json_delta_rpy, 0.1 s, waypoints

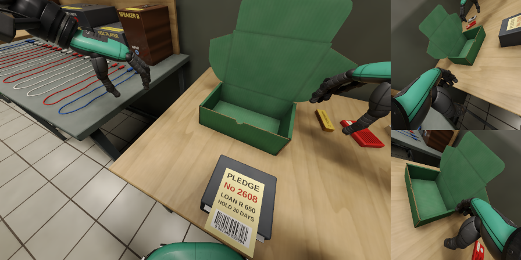R 453 -303 141, 10 3 -99, 98 19 10, 78, tips 15 0 124, 21 93 125, 4 93 125, -13 93 122, -28 95 107. L 550 174 141, 6 -7 -100, -37 93 -9, 62, tips 15 -8 125, 21 -85 125, 4 -85 125, -12 -86 121, -27 -88 110. Base. Head 0 30. Camera 236 0 335, 65 0 -76, 0 -100 0

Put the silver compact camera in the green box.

{"right": {"position": {"x": -9.3, "y": -27.5, "z": 0.5}, "rotation": {"roll": 0.4, "pitch": 1.1, "yaw": -9.5}, "thumb": {"thumb_x": 0.1, "thumb_y": 0.3, "thumb_z": 0.0}, "index": {"index_x": 0.0, "index_y": 0.2, "index_z": 0.0}, "middle": {"middle_x": 0.0, "middle_y": 0.2, "middle_z": 0.0}, "ring": {"ring_x": 0.0, "ring_y": 0.2, "ring_z": 0.0}, "little": {"little_x": 0.0, "little_y": 0.2, "little_z": 0.1}}, "left": {"position": {"x": 0.8, "y": 0.2, "z": 0.2}, "thumb": {"thumb_x": 0.2, "thumb_y": -0.6, "thumb_z": 0.1}, "index": {"index_x": -0.1, "index_y": 0.5, "index_z": 0.0}, "middle": {"middle_x": 0.0, "middle_y": 0.2, "middle_z": 0.0}, "ring": {"ring_x": 0.0, "ring_y": -0.2, "ring_z": 0.0}, "little": {"little_x": 0.1, "little_y": 0.0, "little_z": 0.0}}, "base": {"forward": 0.1, "left": -0.1, "turn_left": 0.0}, "head": {"pan": -0.3, "tilt": -0.4}}
